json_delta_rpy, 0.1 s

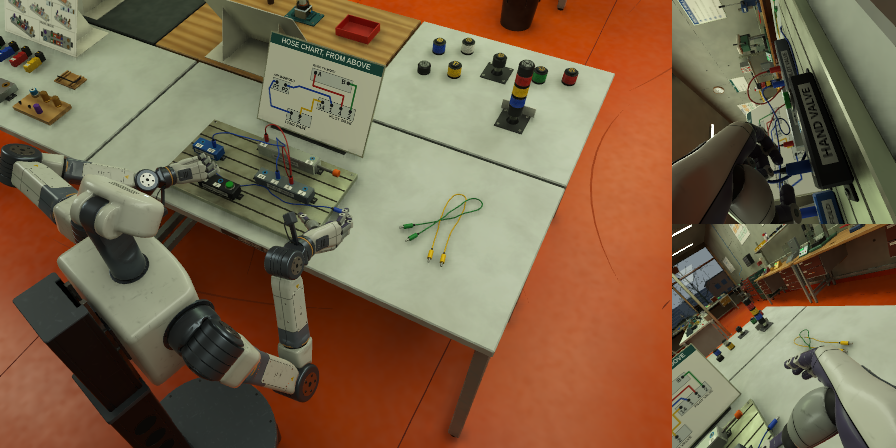R 520 -82 235, 58 72 -38, 76 -65 -6, 96, tips 15 -12 123, 21 106 124, 4 106 125, -13 107 122, -28 104 102. L 492 427 86, 78 46 -42, -57 81 -15, 13, tips 17 -27 106, 17 -68 107, 6 -43 75, -10 -40 66, -22 -40 57. Base. Camera -107 -803 1400, 42 46 -78, 70 -71 -4

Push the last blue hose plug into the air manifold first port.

{"left": {"position": {"x": -1.7, "y": -1.0, "z": 2.5}, "grip": 0.13, "index": {"index_x": 0.0, "index_y": 0.9, "index_z": 0.1}}}
